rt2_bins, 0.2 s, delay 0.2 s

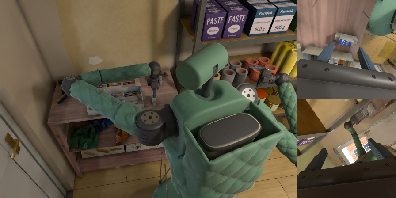R 282 -517 272, 50 86 5, -31 23 -92, 110. L 545 22 110, 0 0 -100, -97 25 0, 64. Base. Camera -461 454 1139, 66 -26 -71, -38 -92 -2

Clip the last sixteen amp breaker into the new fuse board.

0 128 128 128 128 128 128 0 129 126 113 128 128 128 107 128 128 128
